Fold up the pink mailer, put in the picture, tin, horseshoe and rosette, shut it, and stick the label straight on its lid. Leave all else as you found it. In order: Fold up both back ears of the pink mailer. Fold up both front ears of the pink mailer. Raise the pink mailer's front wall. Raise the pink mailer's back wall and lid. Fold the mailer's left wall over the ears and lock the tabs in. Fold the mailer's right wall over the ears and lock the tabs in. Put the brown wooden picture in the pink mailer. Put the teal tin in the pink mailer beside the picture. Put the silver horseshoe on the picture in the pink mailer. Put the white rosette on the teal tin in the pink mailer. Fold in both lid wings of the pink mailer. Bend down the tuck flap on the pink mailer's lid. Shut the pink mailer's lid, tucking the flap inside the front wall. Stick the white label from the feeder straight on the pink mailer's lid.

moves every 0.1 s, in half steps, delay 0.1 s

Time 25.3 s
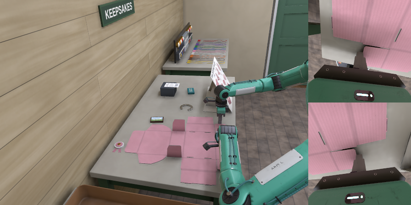C528 R587714569500600502518498598000e678660589 L569715466500600497517503598000e556661375

R497476482504498500500 L504474514496500502500e488488527
R498478479504498500500 L504476516496500502500
R498486481502500499500 L504484514
hold
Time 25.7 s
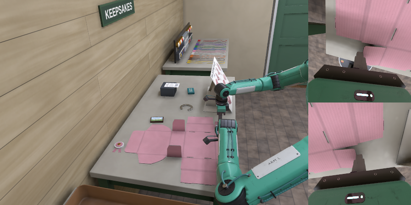C528 R586709568501600508518491598000e675659589 L569710467499600491517509598000e553659380

hold
R499502487
R498500486 L504496509502500499500
R497486477504498498500 L506484519496500502500
R496472465510498498500 L508470529490502502500e482476555
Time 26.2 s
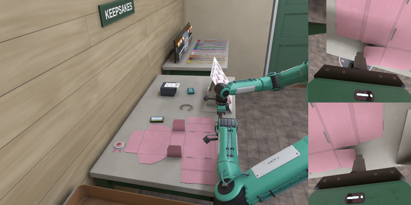C528 R586708568502600510518490598000e675659589 L569710468499599490517510598000e553659381

R495468457510500498500 L509464537490502502500e473458568
R494476459506500499500 L509472537494500501500e475456558
R498496486492498501500 L504492509508500499500e488478498
R503514518476498504500 L498512479524500496500
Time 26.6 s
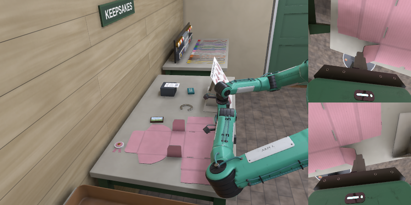C528 R585700562503598518518482597000e669659588 L570702473497598482517518597000e548651393

R508534538466500506500 L495534457534500494500
R511546545464500507500 L493546449539500494500
R510552535466500508500 L495556458536500493500
R507552517468502507500 L500556478533500495500
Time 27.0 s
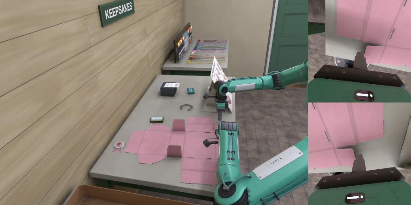C528 R587709571499600493517507598000e678658590 L569711464501600506517493598000e551653372

R501532491460502508500 L503532507541500494500
R494502470452500510500 L504502531549502492500
R494480459454500509500 L508480538547500493500e522504456
R494468455464500507500 L508466540538500492500
